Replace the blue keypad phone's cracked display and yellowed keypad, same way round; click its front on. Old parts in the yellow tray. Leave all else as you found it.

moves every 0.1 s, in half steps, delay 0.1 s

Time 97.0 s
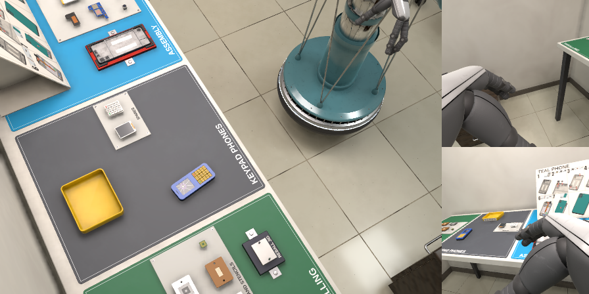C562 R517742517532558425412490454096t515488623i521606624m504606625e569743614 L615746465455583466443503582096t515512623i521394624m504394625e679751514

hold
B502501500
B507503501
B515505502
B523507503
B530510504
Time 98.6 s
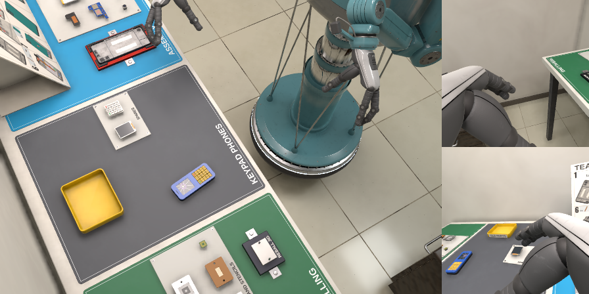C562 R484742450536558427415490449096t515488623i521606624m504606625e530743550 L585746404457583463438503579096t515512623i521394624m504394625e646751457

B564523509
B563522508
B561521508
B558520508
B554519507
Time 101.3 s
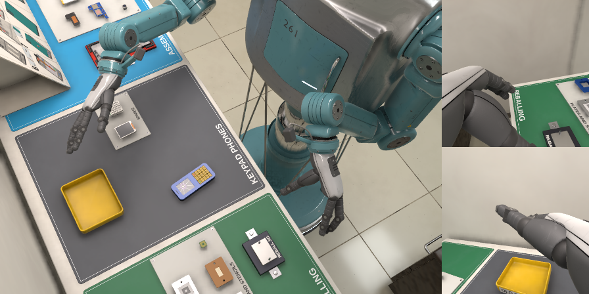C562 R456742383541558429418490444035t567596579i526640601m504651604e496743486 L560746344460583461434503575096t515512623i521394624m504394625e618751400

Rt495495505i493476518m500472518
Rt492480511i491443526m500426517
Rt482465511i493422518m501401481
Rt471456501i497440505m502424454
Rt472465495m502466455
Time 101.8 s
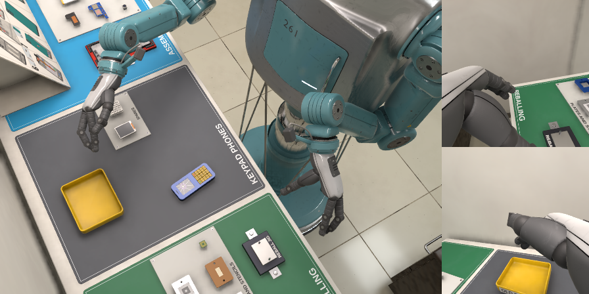C562 R456742383541558429418490444000t546576588i516570629m505560609e496743486 L560746344460583461434503575096t515512623i521394624m504394625e618751400

Rt482477494
Ri500496499
Rm500500498
Rt498498498 Lm500502500
Ri500498499 Li498500500m500519499
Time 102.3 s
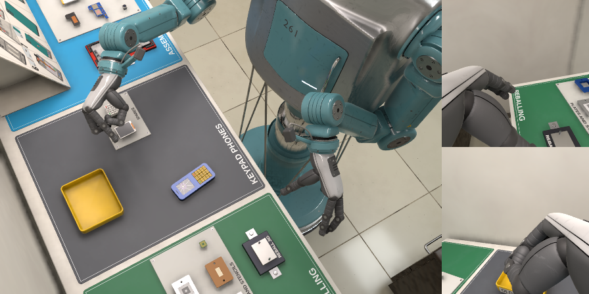C562 R456742383541558429418490444000t524545583i517550625m506543575e496743486 L560746344460583461434503575096t515512623i521394624m504394625e618751400

Rt499499498 Li496500500m500544485
Rt498500498 Li495500500m501555462
Ri500499500 Lm502541456
Ri500500501 Li498500500
Ri500499500 Lm501504487
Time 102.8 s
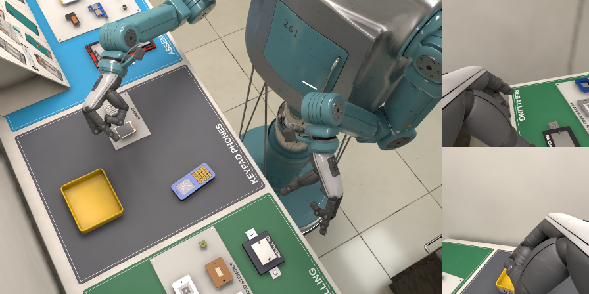C562 R456742383541558429418490444000t521544581i517548625m506544574e496743486 L560746344460583461434503575072t515512623i516396624m505454585e618751400

Ri500499500 Lm501502493
Ri500501500 Lm500500495
R502502499499498503500i500501500 L494496499494502502500
R506502498500494504500 L489488498482504505500
R511504498500490507500 L482478495468506509500t500497501i500503501
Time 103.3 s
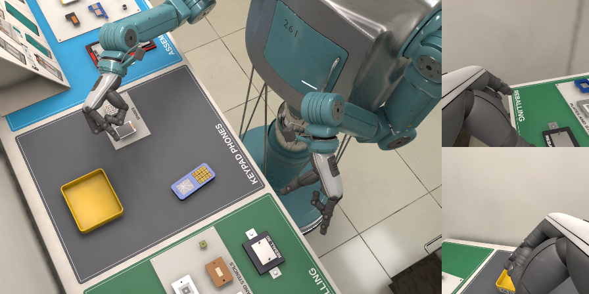C562 R456742383541558430419488443000t521544580i518546624m506544574e496743486 L559745343459581458434505575072t515512623i516394624m506456575e619751399

R512506497500486512500i500502501 L474470493458510513500t500491503i500509503m500500498
R516510495500484514500 L468468495450512515500t500498501i500502501m500501500
R519510493499480517500 L466466496448514515500t500499500i499500500
R522510493500478519500 L467464500448516515500m500500501
R522510493500478519500 L467464505448520512500t500499500
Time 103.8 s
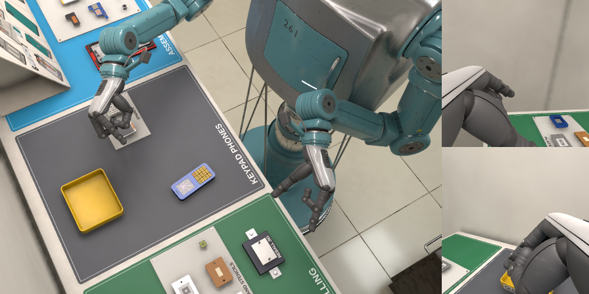C562 R461744382543564436430479432000t521544580i518548624m506544574e494742487 L551736341445552435440530574065t515508624i515399625m506457574e628750393

R522510493500478519500 L466464510447522510500i500501500
R522510493499478520500 L465466513447522510500t500498500i501500500
R523510492499478520500 L466468517449522509500t500497501i501502501e511488447
R525512491500478519500 L466468522449524506500t500499500i500501500e509486444
R526512493500478519500 L467470526449526502500t500497501i500504501e506486446
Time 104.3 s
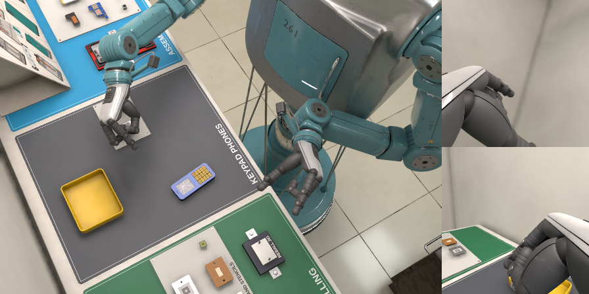C562 R467748380543571445450467420000t521544580i518548625m506544574e491740487 L541725345429513431450559564063t515506625i516399625m506456574e633747381

R526512493499478517500 L466474532450526499500t500491501i500510502m500500498e502486448
R526512493499480517500 L466478536451526498500t500499500i500502500m500500499e500484448
R525510491500480519500 L466482536452528495500t500491501i500509501m500500498
R526510493500478519500 L466488539452528493500t499503499i499497499m500500501
R526512493500478519500 L468494542453528490500t500496500i500503500
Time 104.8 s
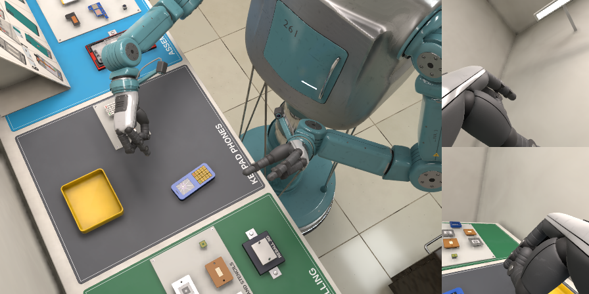C562 R474751378540579453473461412000t521544580i518548625m506544574e489739485 L531718355414487451465584541051t516499626i515408627m506456573e633743367

R526512493500478519500 L467498545452528488500t500487500i500512500m500500498
R526512493500478519500 L469502544453528485500t500501500i500499500m500500501
R528512492500478519500 L468508542453528483500t500491500i500508500m500500499
R528512492500478519500 L469516544455526479500t500508499i500491499m500500502
R528512492500478519500 L471520543456526476500t500503499i500497499
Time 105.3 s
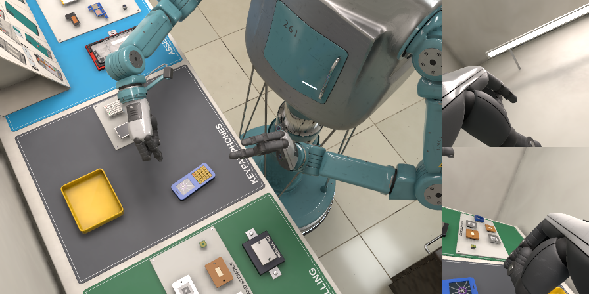C562 R481755377534585460499458409000t521544580i518548625m506544574e487738482 L522719368403485481484598506042t515492626i515414627m506456573e631736355

R526514493500478519500 L473524539455524474500t501490499i501509499m500500498e491462449
R525514494500478519500 L473530536455522472500t500503499i500498499m500500501
R522512493499478517500 L474534533458520468500t500490500i500509500m500500499
R520512494499480517500 L476538530458516465500t499506499i499495499m500500501
R518512495500484514500 L477542524457514463500t500502499
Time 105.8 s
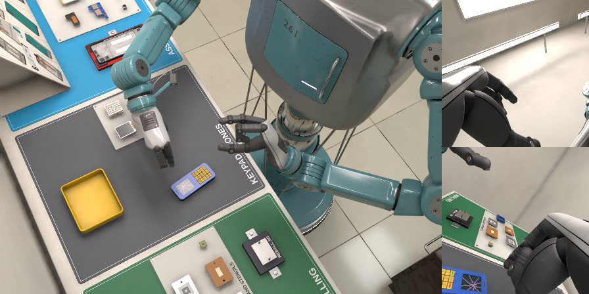C562 R487758375526590466525460412000t521544580i518548625m506544574e486737478 L515728379400509503507594468039t515490625i515415626m506456574e629728344

R518516495500486512500 L481546519459512462500i500496499m500500501
R518522495501490509500 L483546514461510461500t500501500i501500500
R518526495500492507500 L485548510461506458500t500499500i500502500
R517530496500492507500 L486550504461502458500t500498500
R515532497500492507500 L490550499461500458500t500496500i500503500
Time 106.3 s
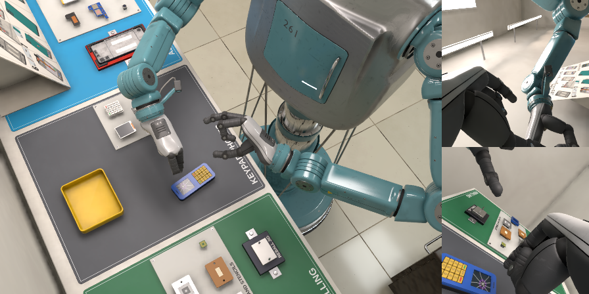C562 R492764374521593469538463415000t521544580i518548625m506544574e487738476 L510742382411545501534568435044t515494624i515413625m506456574e626724340

R511532498500492507500 L491550494463498457500t500492500i500508500m500500498
R508528497500492507500 L494548487463494457500t500497500i500504500m501500500
R506522498500494507500 L496546483463490457500t500500501i500501500m500500501
R502514499500496504500 L498544482464486459500t500501500m500500501
L497542485466484462500
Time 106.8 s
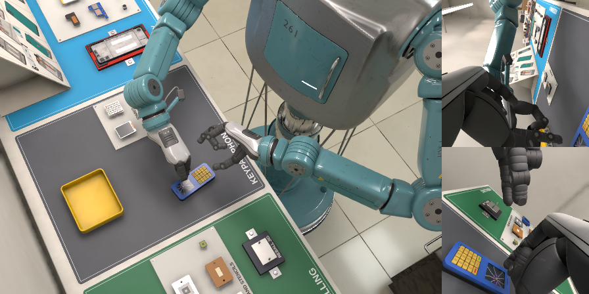C562 R494771373516594470546466418000t521544580i518548625m506544574e489739475 L509755379434571476556525421037t515489625i515418625m506456574e618729344

L496544493474488471500
L494552502486494483500
L494554509
L491550515
L493534514500500500500
